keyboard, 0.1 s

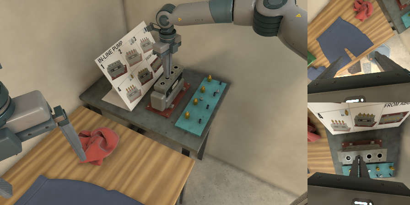R 34 573 736, 0 100 0, 69 0 72, 5. L -227 358 170, 0 100 0, 87 0 50, 128. Base. Camera 752, -4 72 69, 100 5 0

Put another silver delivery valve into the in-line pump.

R> f4 x5
